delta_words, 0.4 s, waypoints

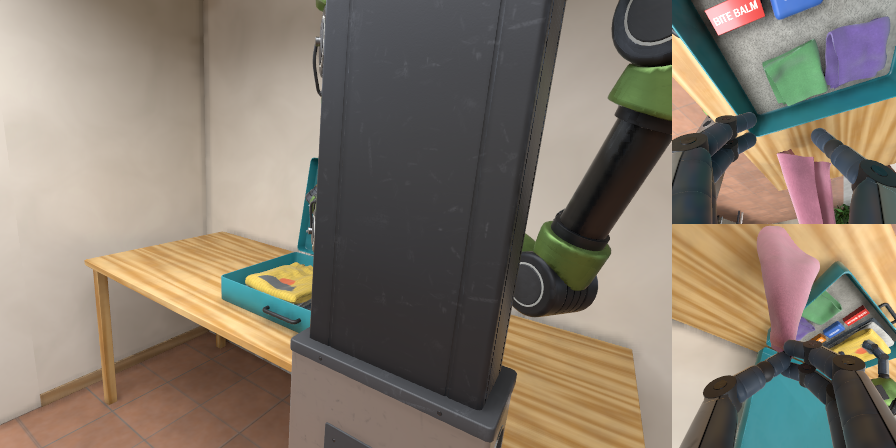R 310 238 967, -3 88 47, -99 4 -14, 0, tips 0 -2 140, 12 8 145, -12 2 143. L 81 389 1157, 25 95 -17, 84 -12 53, 56, tips 0 37 146, 12 -36 147, -12 -36 147. Base. Camera 636, 1 23 97, 100 -6 0

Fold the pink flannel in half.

R right 2 down 1 near 1t500517488i500481490m500486492 L right 1 close 1t500500500i500499500m500500501 B500500500
